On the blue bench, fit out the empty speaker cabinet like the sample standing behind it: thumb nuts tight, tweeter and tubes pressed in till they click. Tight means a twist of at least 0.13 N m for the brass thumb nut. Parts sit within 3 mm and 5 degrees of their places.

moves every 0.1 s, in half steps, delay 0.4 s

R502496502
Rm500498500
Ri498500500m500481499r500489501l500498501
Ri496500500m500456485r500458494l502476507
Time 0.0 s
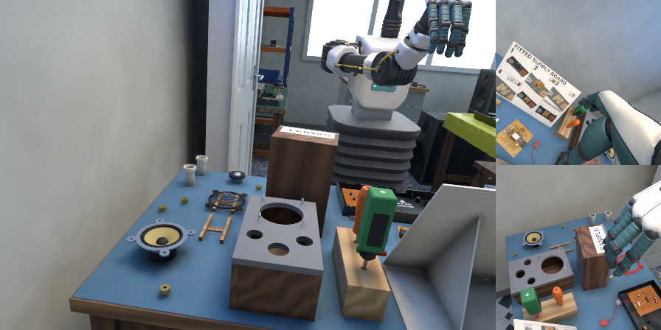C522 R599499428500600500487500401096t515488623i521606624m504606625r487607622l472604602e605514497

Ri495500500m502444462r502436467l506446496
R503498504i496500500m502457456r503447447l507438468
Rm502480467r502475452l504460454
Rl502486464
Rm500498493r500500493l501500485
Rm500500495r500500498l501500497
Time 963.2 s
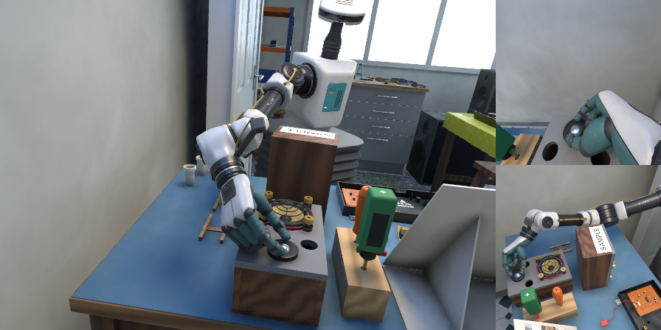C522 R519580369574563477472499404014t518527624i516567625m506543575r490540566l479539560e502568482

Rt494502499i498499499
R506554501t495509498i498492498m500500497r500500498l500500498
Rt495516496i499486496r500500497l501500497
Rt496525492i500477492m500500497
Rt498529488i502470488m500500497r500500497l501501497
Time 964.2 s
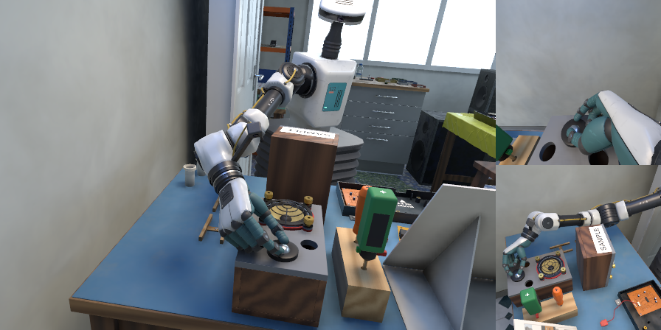C522 R518581368575561474471495404005t521534623i518565624m506544571r490540563l479539557e502568482

R505426505t496489502i497511502r500500502
R502438508t499497501i498503501
R501464506i499499500
R501488506t501502500
hold
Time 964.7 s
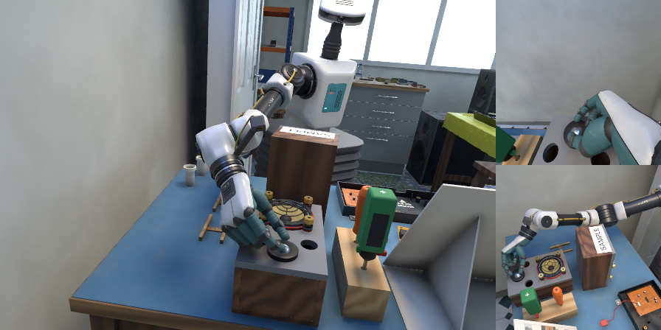C522 R519577368574563478472500404014t516527624i517567625m506544574r490540564l479539558e502567481

R501496504
B500501499
B498506492
B495517479
B491530464
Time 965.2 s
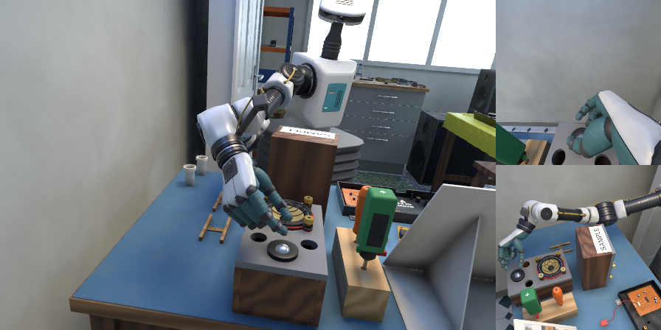C522 R519569369574564478472500404018t515524625i515570625m506544574r490540566l479539559e502564480

B488542450
B485551439
B484558430
B483562424
B484563423
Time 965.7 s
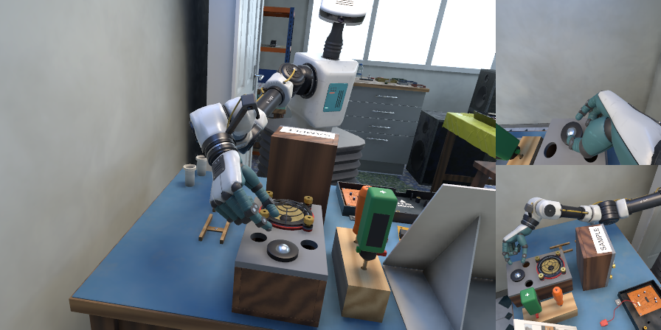C522 R511570375573564475467501406018t515524625i515570625m506544574r490540566l479539559e501564489

B484562424
B485558430
B486551438
B488541451
B491530464
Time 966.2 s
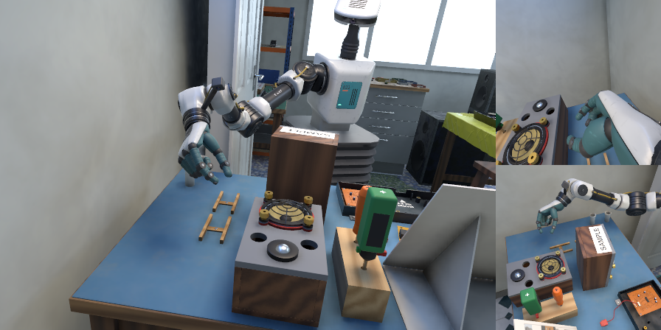C522 R487569417564564457445500417018t515524625i515570625m506544574r490540566l479539559e504564528

B495516479
hold
R498502498
hold
hold
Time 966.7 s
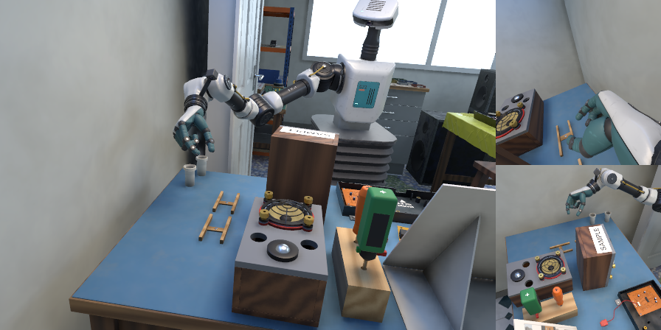C522 R475569453554564445429500430018t515524625i515570625m506544574r490540566l479539559e514564558

hold
hold
hold
hold
hold
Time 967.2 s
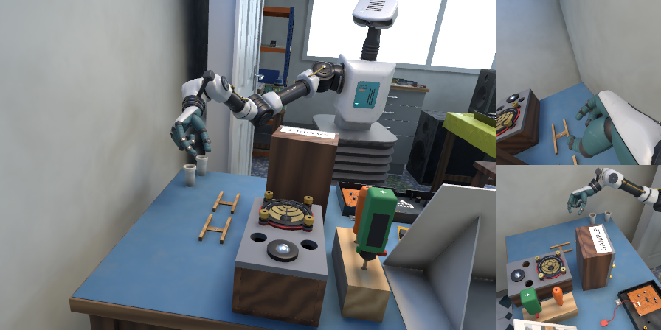C522 R473570455554563444428501431018t515524625i515570625m506544574r490540566l479539559e514564560

hold
hold
R503498506500510502500t500490500i500509500
R503502507503522504500
R504504509505532505500
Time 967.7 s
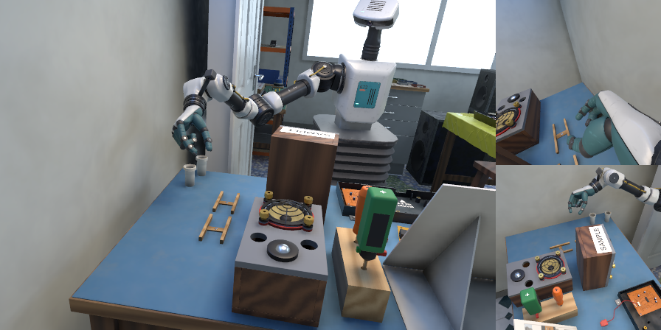C522 R474570455554564444428500431018t515524625i515570625m506544574r490540566l479539559e514564560

R504504511505538505500
R505504513505542505500
R503506518505544503500
R504504522502544502500
R501506524502544502500
R500506531502544502500
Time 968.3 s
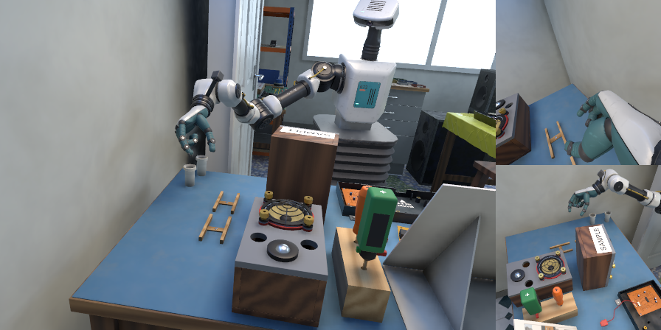C522 R473571456541566438417500445032t515515625i515579625m506544574r490540566l479539559e515570564

R499506535502542500500
R497504545500544498500
R496506552498544498500
R495506560496544499500
R496508564496542499500
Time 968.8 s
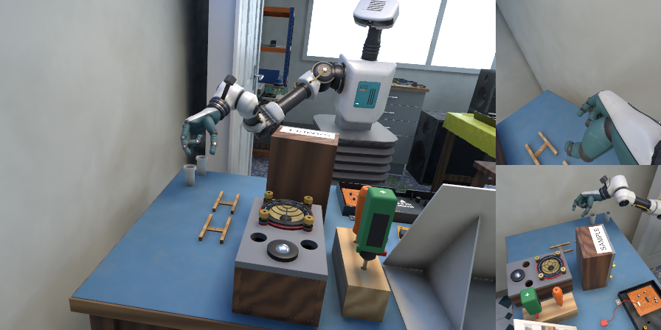C522 R472573461515569429402499478032t515514625i515579625m506544574r490540566l479539559e519579567

R497508568496542499500
R498512572496542499500
R501514577496544501500
R504516581496544501500
R506518584498544502500
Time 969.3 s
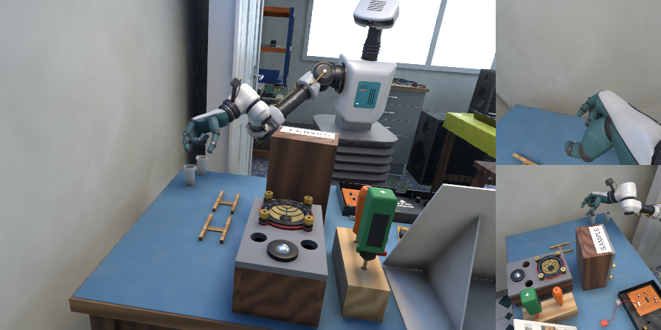C522 R470575473490567427401500514032t515514625i515579625m506544574r490540566l479539559e520584573

R507522588498544502500
R508524592500544502500
R507526590500542502500
R506532574502534500500
R506538554502524500500
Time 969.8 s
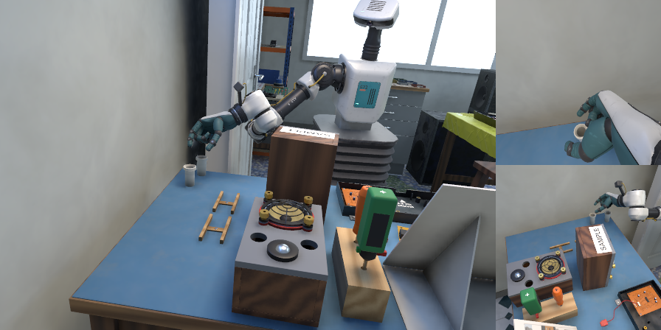C522 R469579491464565433412501548032t515514625i515579625m506544574r490540566l479539559e519587581

R503528528502514500500
hold
hold
R502496502
hold
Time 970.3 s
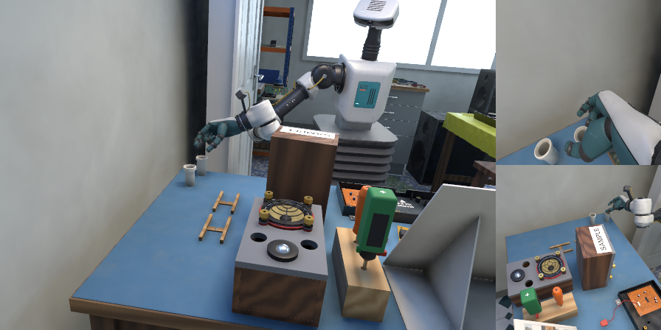C522 R469587510445564446430500572032t515514625i515579625m506544574r490540566l479539559e518589590

R502502502
R502510500
R502518500
R502520502
R502520502
R502520502
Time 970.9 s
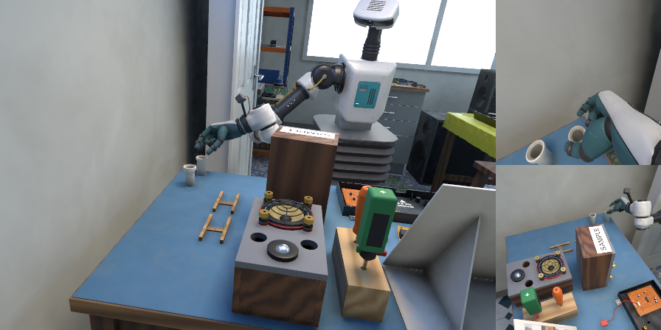C522 R469589512443564448432500574032t515514625i515579625m506544574r490540566l479539559e519591591

R502516502
R502508502
hold
hold
Rt500506500i500495500
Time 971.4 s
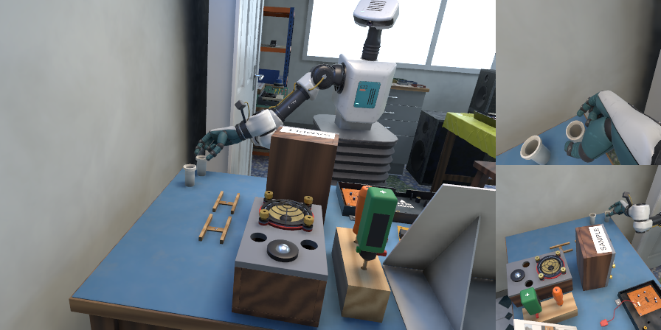C522 R469594512443564448432500574032t515514625i515579625m506544574r490540566l479539559e521593591

hold
Rt500506500i500495500
Rt500505500i500495500
Rt500505500i500495500
Rt500505500i500495500
Rt500503499
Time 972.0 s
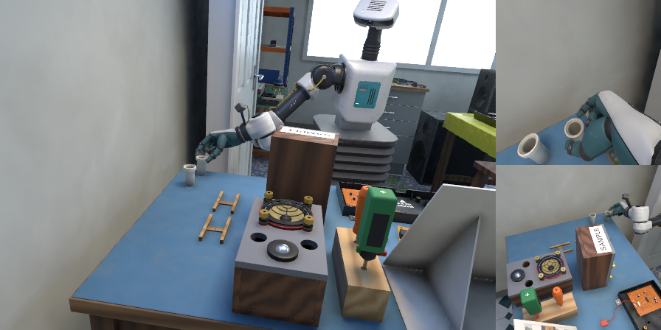C522 R469596512443564448432500574027t515518625i515576625m506544574r490540566l479539559e522593592

Rt501509498i501490498m500500498r500500498l500500499
Rt501516496i502484496m500500497r500500497l501500497
Rt501517496i502483496m500500497
Rt501518495i502482495m500500497r500500497
Rm500500497r500500497l501500498
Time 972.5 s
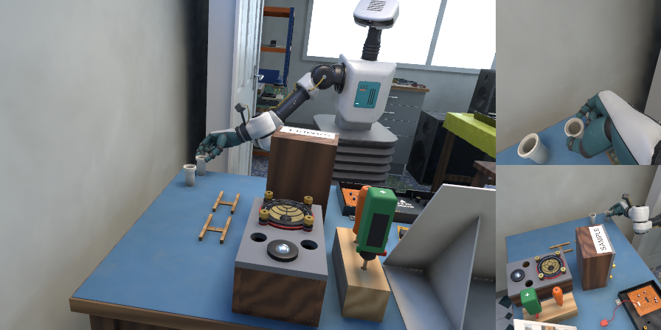C522 R469596512443564448432500574021t515522625i515572626m506544574r490540566l479539559e522593592

Rt502518496m500500497l500500498
R500496500m500500497r500500497l500500498
Rm500500497l500500498
Rm500500497r500501497l500501498
hold
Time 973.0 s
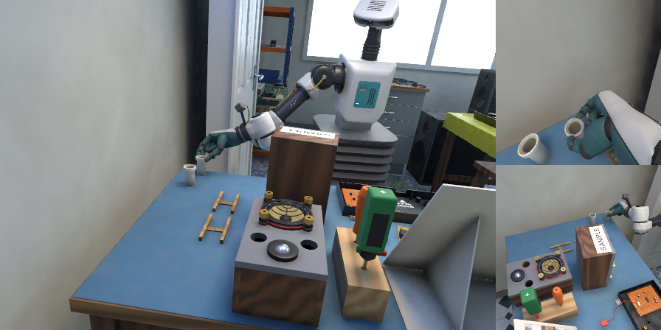C522 R469596512443564448432500574019t515523624i514571625m507544569r490540561l479539556e522593592

Rm500501497r500501498l500501498
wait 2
R502494502t501518496r500501499l500501499
R502484502
R502472502
R502456502r499501499
R502448502
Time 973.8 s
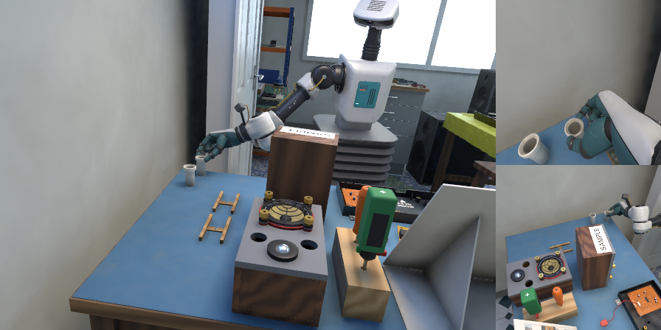C522 R469596511443564448432500574020t515523624i514571625m507545563r490541557l478541552e522593592

R502456502
hold
hold
hold
hold
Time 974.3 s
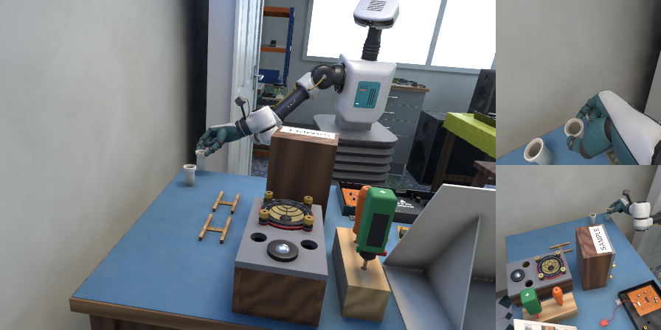C522 R469590511443564448432500574020t515523624i514570625m507545563r490542556l478542551e519591590

hold
R509474484498492502500
R515450464499484504500
R521424443499474506500
R525416432502468508500
R526412424500464508500
R525414422498462511500
